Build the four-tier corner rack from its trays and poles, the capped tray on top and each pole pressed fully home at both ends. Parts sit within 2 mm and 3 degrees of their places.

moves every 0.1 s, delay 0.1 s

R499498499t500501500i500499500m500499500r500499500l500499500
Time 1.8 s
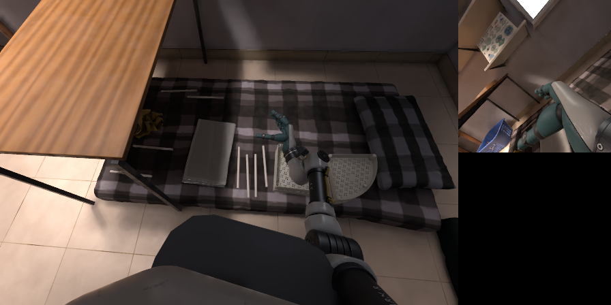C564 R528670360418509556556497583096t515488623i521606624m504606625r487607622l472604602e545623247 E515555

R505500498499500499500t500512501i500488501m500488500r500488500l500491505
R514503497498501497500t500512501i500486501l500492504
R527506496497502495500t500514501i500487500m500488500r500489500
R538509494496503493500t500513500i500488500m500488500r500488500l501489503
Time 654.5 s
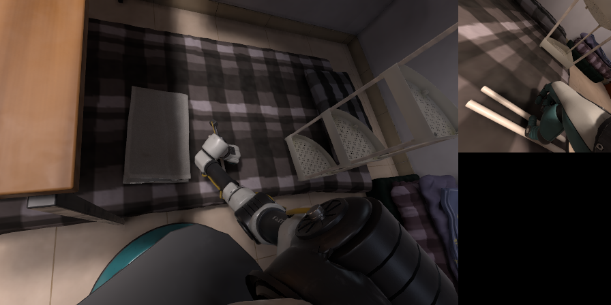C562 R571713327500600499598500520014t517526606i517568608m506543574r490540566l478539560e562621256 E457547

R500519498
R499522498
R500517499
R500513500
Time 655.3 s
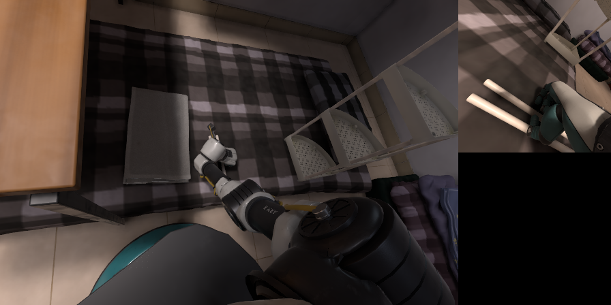C562 R572723329498600500598502521012t514528604i517568608m506543574r490540566l478539560e554621265 E457547

R499508494t505496504
Rt506496504
R499507494t505501504i500495500
R499503494t504502503
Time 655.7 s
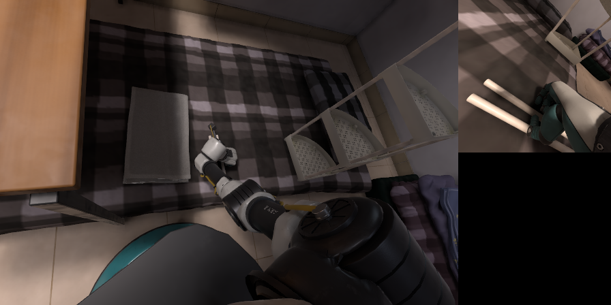C562 R572723329497600499598503521012t514528604i517568608m506543574r490540566l478539560e554621264 E457547

R499500495t503502503i500495500
R499500496t503502502i501495500
Rt502502501i501495500
R499500497t502502501i501495500
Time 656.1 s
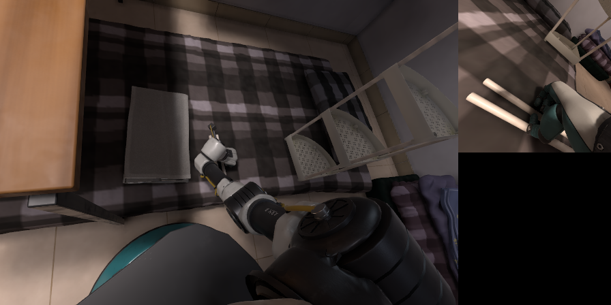C562 R571723327498600499598502520005t516532606i518561608m506543574r490540566l478539560e555621262 E457547

Rt501502501i500495500
Rt501503501i500495500
Rt501502499i500496498
Rt502510495i502489493m500500498r500500498l501501498
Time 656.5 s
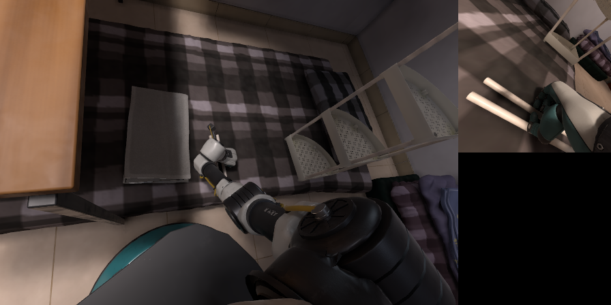C562 R571723327499600500598501520002t517533607i518558609m507543574r490540566l478539560e554621262 E457547

R500498498t503517490i504483488m500500497r500500497
R500497498t503519489i504482487m500500497r500500497l501501497
Rt503521487i505480486m500500497r500500497
Rm500500497r500500497l500500498
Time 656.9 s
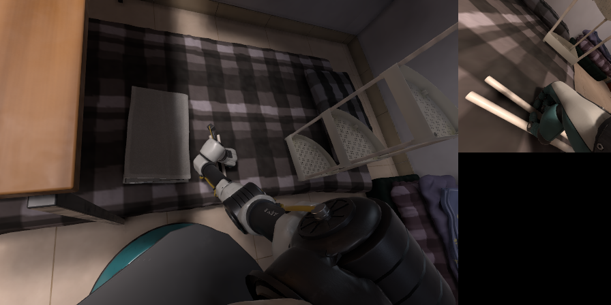C562 R571722326500600500598500520002t518533607i519557608m507543571r490540563l479540557e554621261 E457547

Ri504481487m500500497r500500497l500500498
Rt502522485m500500497r500500497l500500498
hold
Rt502523484i504482488m500500497r500501497l500501498
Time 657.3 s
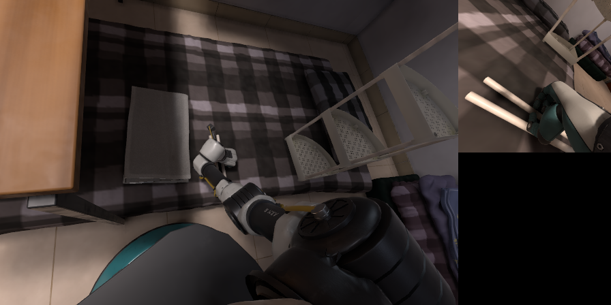C562 R571722326500600500598500520002t518533608i519556608m507543567r490540559l479540554e554621261 E457547

hold
hold
Ri504483489m500501499l502497502
hold
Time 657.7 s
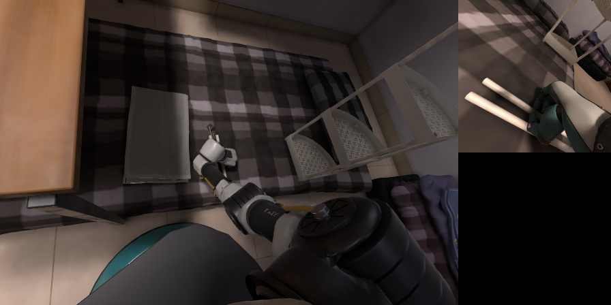C562 R571722326500600500598500520002t518533609i519555607m507543564r490541557l479541552e554621261 E457547

hold
hold
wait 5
R500492502500499501500
R499486504500499502500
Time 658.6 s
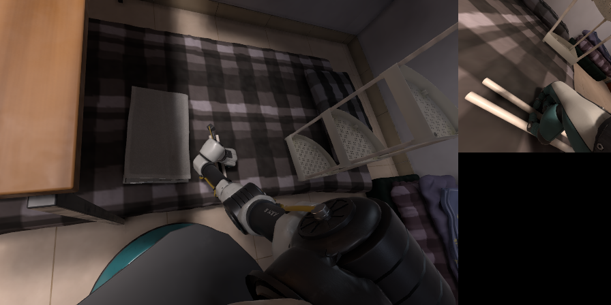C562 R571722327499600500598501520002t517533609i519555607m507544564r491541557l480538554e555621261 E457547

R500480503
R500477501
R501476500
R500477500
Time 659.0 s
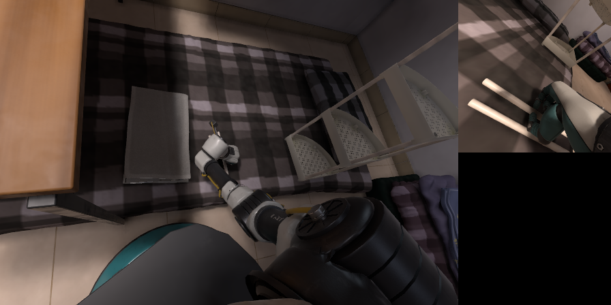C562 R571713328498600500598502520002t517533609i519555607m507544564r491541557l480538554e562621256 E457547

R500485499
hold
hold
hold
Rt502518488i503487492l499500500
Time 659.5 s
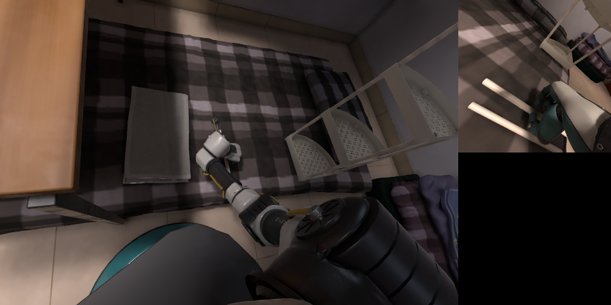C562 R571710328498600500598502520002t517533609i519555607m507544564r491541557l480538554e565620255 E457547

R500498500t500507497i501495498l499500500
Rt500499500i500501500l501500500
Rt500497500i500503500l501500500
Rt500493500i499508500m500500501r500500501l501500501
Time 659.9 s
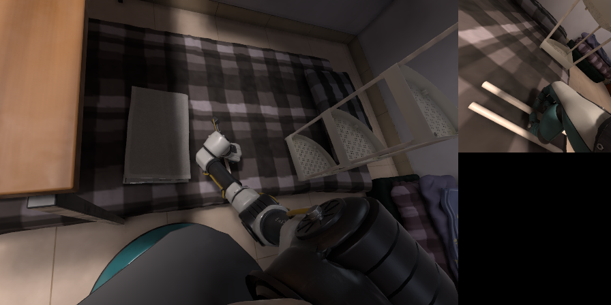C562 R571710328498600500598502520003t517532608i519556607m507544564r491541557l479538554e565620255 E457547

Rt500492499i499512500m500499505r500499504l500501503
Ri499509500m500500506
Rt500498498m500500506r500500506l500500502
Rt500500499m500500505l500500502
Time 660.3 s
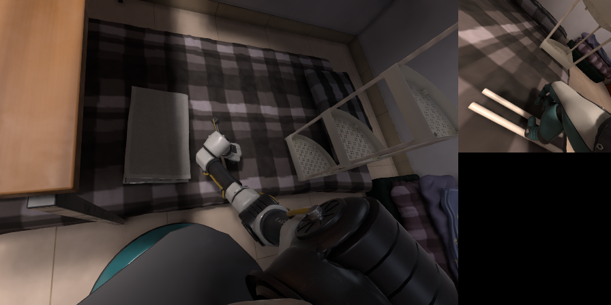C562 R571710328498600500598502520016t517525607i518567607m507544570r491540562l479538557e565620255 E457547

Rt500501499m500500504r499501503
Rr499500502
Rl500501501
hold
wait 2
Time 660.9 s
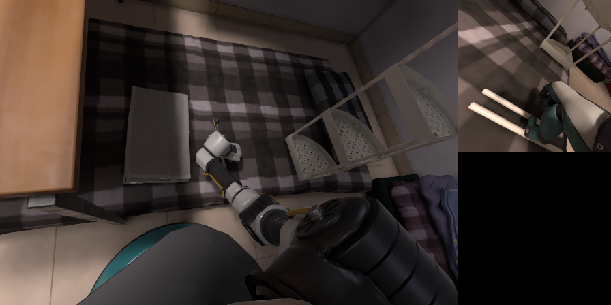C562 R571710328498600500598502520015t517526606i518568607m507544574r490540566l478539559e565620255 E457547

hold
R504491501500499501500
R509482502500497500500
R514471502500495499500
R514468498500494498500
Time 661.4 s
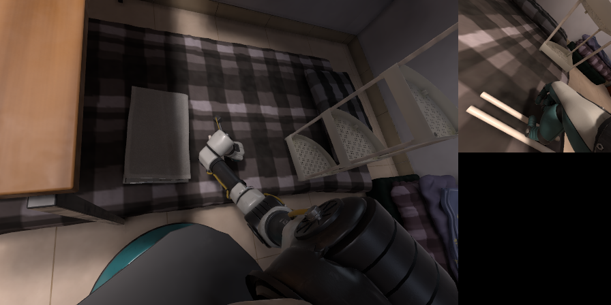C562 R574704328498600500597502524015t517526606i518568607m507544574r490540566l478539559e571619253 E457547

R510485488500497497500
R505510477499500497500
R500526473499502498500
R497528476501503500500
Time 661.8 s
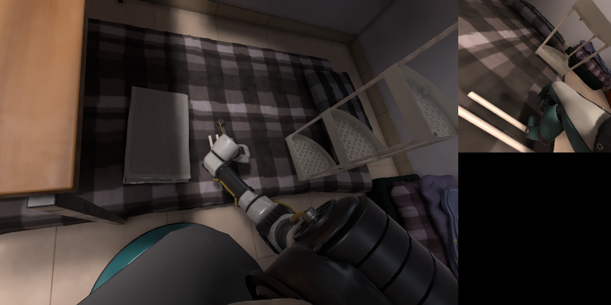C562 R577705321502600498597499526015t517526606i518568607m507544574r490540566l478539559e573619247 E457547

R496523480
R496516485501501502500
R498507492
R499502497
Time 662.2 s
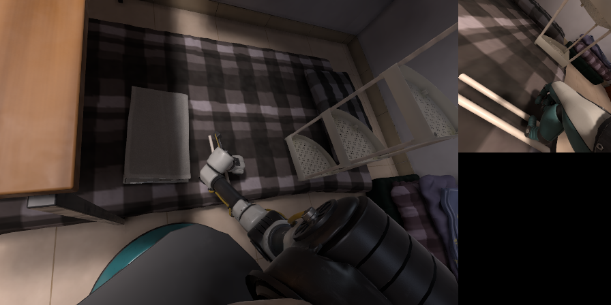C562 R575713315500600500597500524015t517526606i518568607m507544574r490540566l478539559e570620244 E457547

hold
hold
R500508500
R500518500
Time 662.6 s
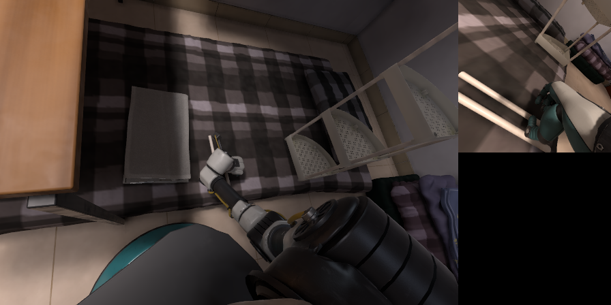C562 R575715315500600500597500524015t517526606i518568607m507544574r490540566l478539559e569620245 E457547

R500522499
R500518499
R500514499
R500510500
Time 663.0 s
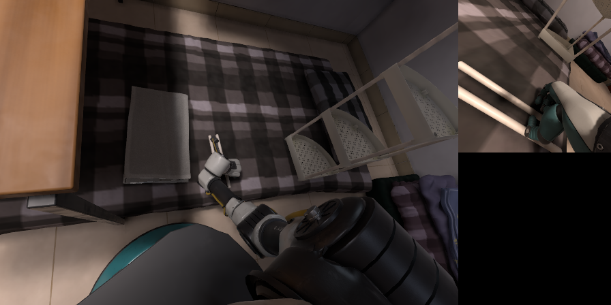C562 R575723315500600500597500524014t516526606i518568607m507544574r490540566l478539559e563622249 E457547

R500509498
Rt502499501
Rt503499501
Rt504499502
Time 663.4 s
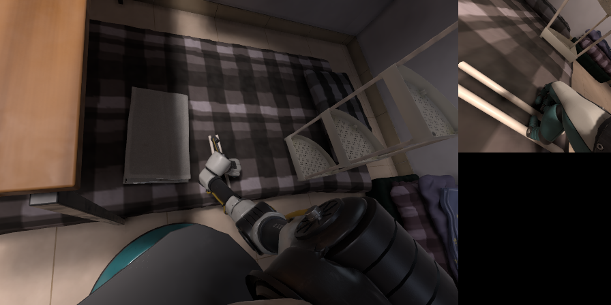C562 R575723317497600499597503525014t515527605i518568607m507544574r490540566l478539559e563622251 E457547

R500507496t503504501i500496500
R500503496
R500500496i500495500
R500499496t502504500i500495500
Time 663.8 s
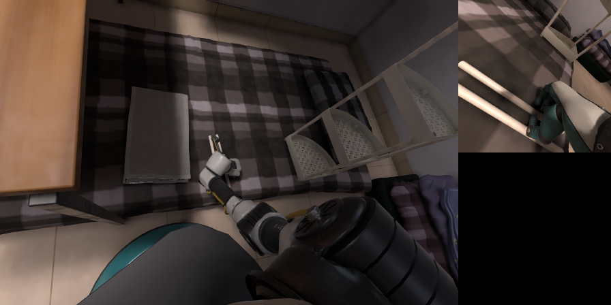C562 R576723316497600499597503524009t516529606i518564607m507544574r490540566l478539559e564621250 E457547

hold
Rt501502500i501495500
Rt500497500i500495500
Ri500495500
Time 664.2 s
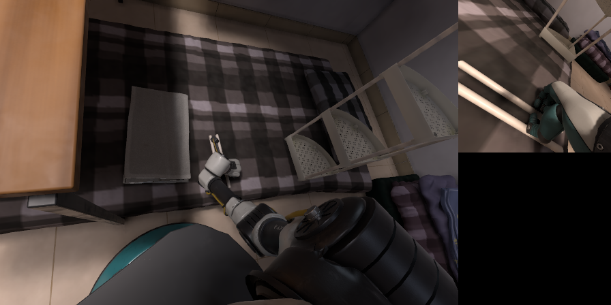C562 R575723315499600500597501524004t517531606i518558608m507544574r490540566l478539559e563621249 E457547

Ri500495500
Ri501495500
Rt501501500i500499499
R500498499t501508498i501495496m500500499r500500499l501500499
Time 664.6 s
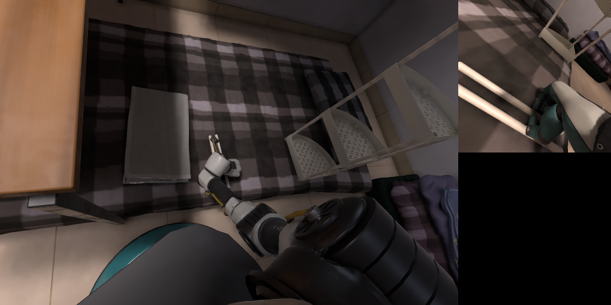C562 R575723315499600500597501524005t517528606i519553608m507544574r490540566l478539559e563621249 E457547

Rt501505499i501497498m500500498r500500498l501500498
R501498499m500500497r500500497
hold
Rl500500499
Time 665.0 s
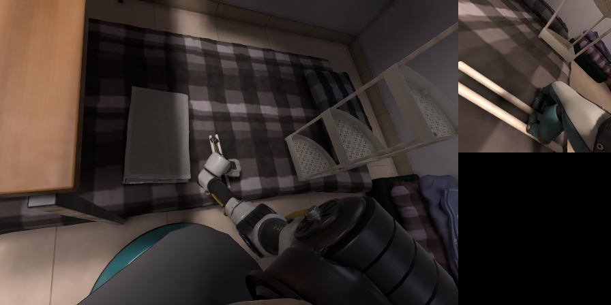C562 R575722315500600500597500524002t518532606i520554608m507544571r490540563l479539557e563621249 E457547

hold
hold
hold
hold
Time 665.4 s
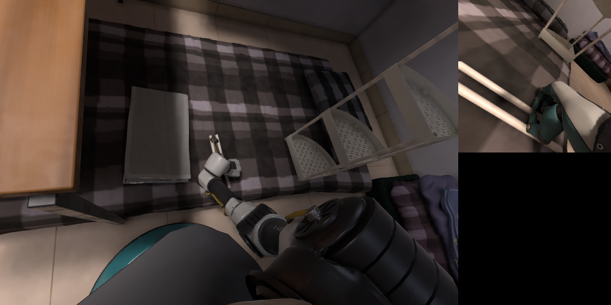C562 R575722315500600500597500524002t518532606i520554608m507544571r490540563l479539557e563621249 E457547

Rl501499498
hold
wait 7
R500493501500500501500
R499487503500499502500
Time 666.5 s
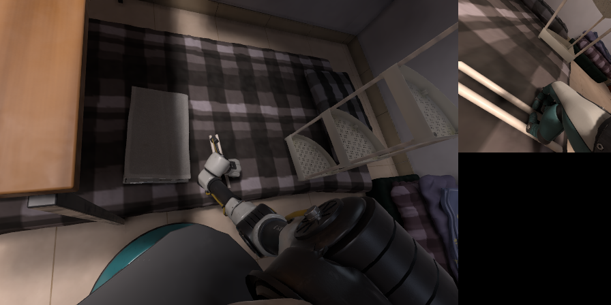C562 R575722315500600500597500524002t518532606i520554608m507544571r490540563l479538555e564621248 E457547

R499480503
R500477500
R500475500
R500477500
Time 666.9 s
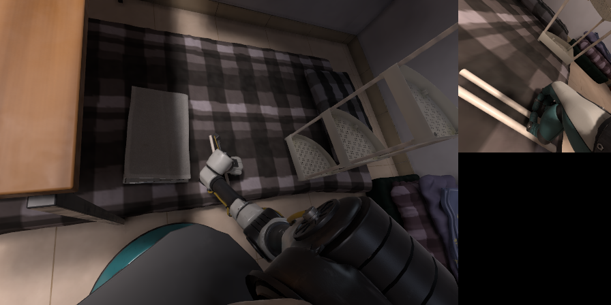C562 R575715316498600500597502525000t518533605i520550606m507544571r490540563l479538555e570620244 E457547

R500486500
R500494499499500501500
R500498500
R500498500500500500500
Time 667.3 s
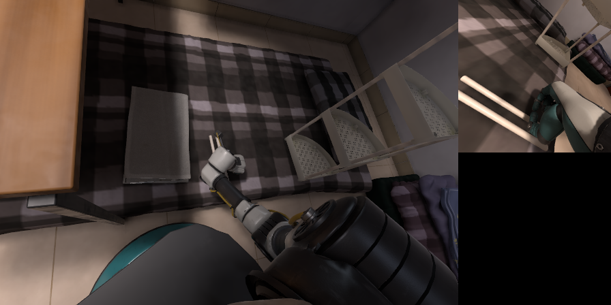C562 R575710316497600499597503525000t518533605i520550606m507544571r490540562l479538555e573619244 E457547

hold
hold
Rt500498502i498512502m499500504r500500502l500501504
Rt499492502i497518502
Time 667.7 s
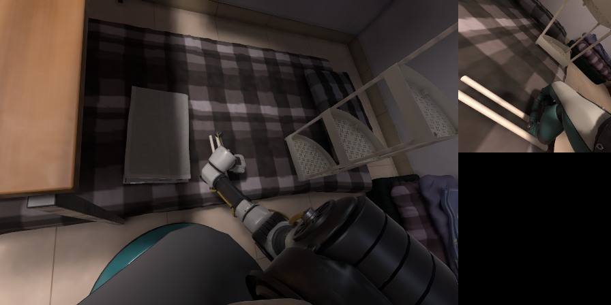C562 R575710316498600499597503525000t518533605i520551606m507544571r490540563l479538555e572619244 E457547

Rr500500502
Rr500500502l500500502
hold
hold
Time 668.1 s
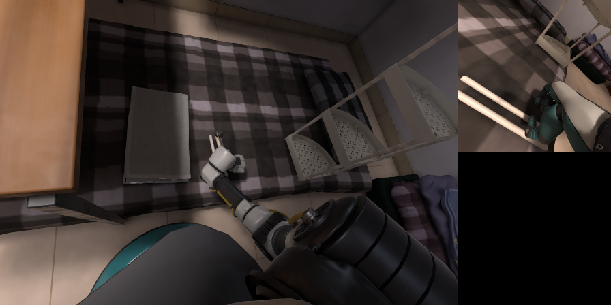C562 R575710316498600499597503525015t517525607i517568608m506544574r490540566l478539560e572619244 E457547

hold
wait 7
R493502501t498491501i499509500
R486506502500501499500
R482508503t499494499
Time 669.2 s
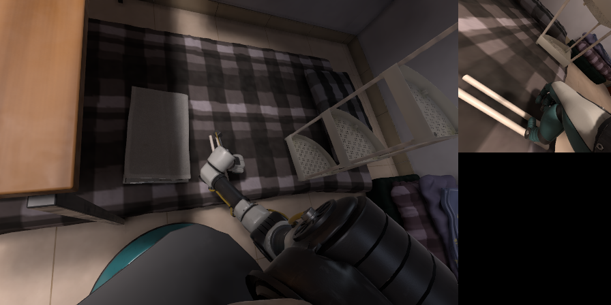C562 R572712316498600499597502524026t516519608i516575608m506544574r490540566l478539560e569620245 E457547

R482508503
R481508503501501499500
R481508503
R482508503
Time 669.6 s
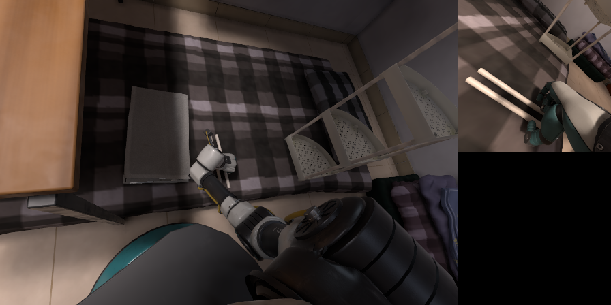C562 R565716318499600500597501523028t516517606i516577608m506544574r490540566l478539560e560622248 E457547

R484507503500500499500
R490503501
hold
hold
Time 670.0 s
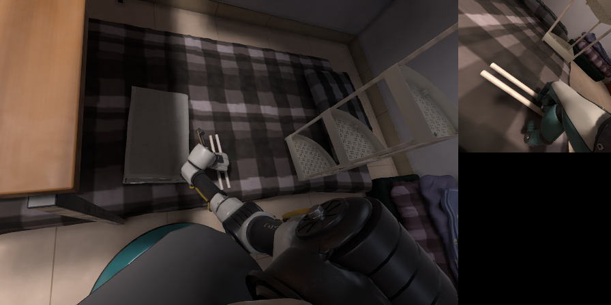C562 R560718318500600499597500523028t516517606i516577608m506544574r490540566l478539560e555623250 E457547

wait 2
R503499499500501500500 B500500502
R506499498500502500500 B500500506
R509498498500502500500 B500500510
R512497497500503500500 B500500513
